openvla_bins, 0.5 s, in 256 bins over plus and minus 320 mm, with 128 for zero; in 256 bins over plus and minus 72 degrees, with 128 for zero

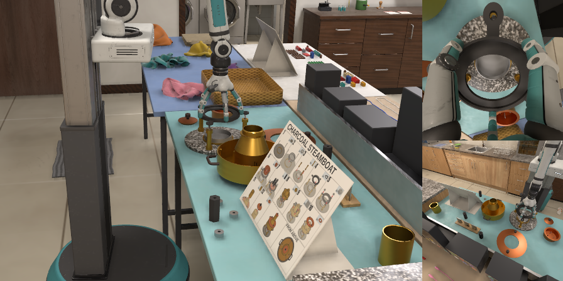R 31 -117 2090, -2 92 38, -29 -37 88, 158, tips 0 -88 147, 84 -28 147, 52 70 147, -51 70 147, -82 -27 147. Base. Camera 847, 2 -92 -39

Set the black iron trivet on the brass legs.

128 132 130 128 128 128 232 128 128 128 128 128 128 128 128 128 128 128 128 128 128 128 128 128 128
